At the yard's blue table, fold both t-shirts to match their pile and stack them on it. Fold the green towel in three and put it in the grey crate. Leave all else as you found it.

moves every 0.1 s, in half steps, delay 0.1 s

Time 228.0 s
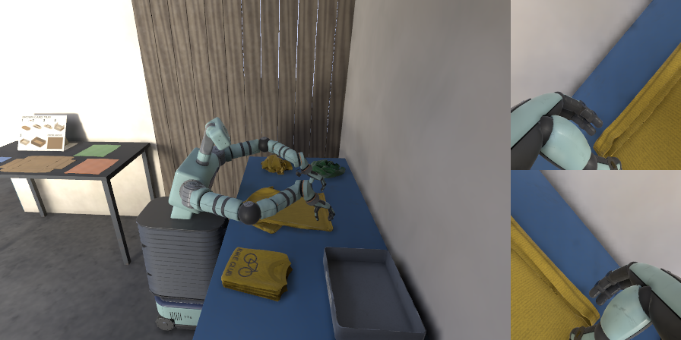C525 R577699540507600500600493499041t513512605i518566605m504565605e490660496 L583699611507600498402507518040t513487604i518434605m503434605e511654676

R475522510499512510500 L472522495501488511500
R479524507500506506500 L478524498500494506500
R484526504 L485526502501498502500
R489520501 L491520502
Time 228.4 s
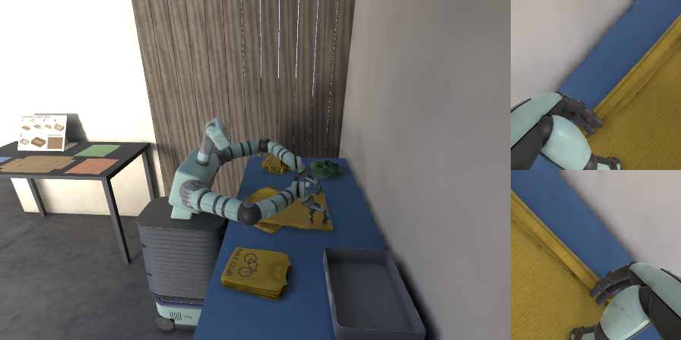C525 R571706543500600500600500491041t513513605i518566605m504565605e490661496 L577706610500600500401501510040t513487604i518434605m503434605e511654675

R494514500 L494514500
R502506499 L500506500
R511498499 L511500499
R519496499 L521496499
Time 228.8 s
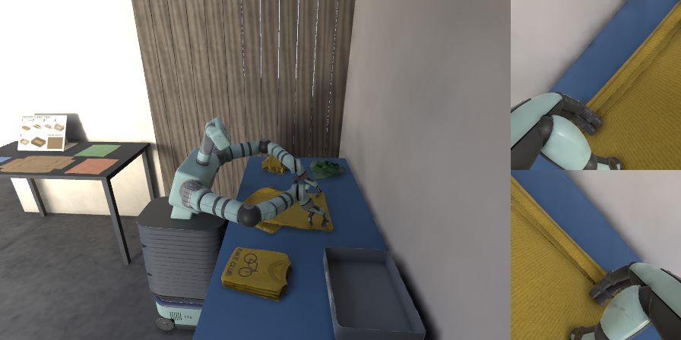C525 R571709543500600500600500491041t513512605i518566605m504565605e490663495 L577709610500600500401500510040t513487604i518434605m503434605e511656676

R528498497 L527496499
R534498497 L532498496
R538496498 L538498498
R540496498 L540498496
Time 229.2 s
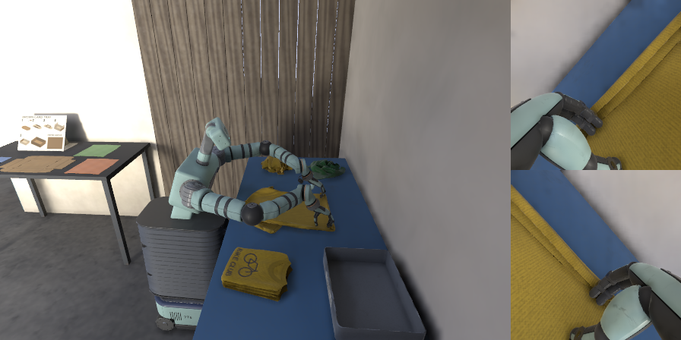C525 R578709542500600500600500491041t513512605i518566605m504565605e492664500 L584709610500600500401500510040t513487604i518434605m503434605e513658671

R542496497 L541496495e509510453
R540496496 L540496496e507508450
R538496498 L538496496
R534498499 L534496497
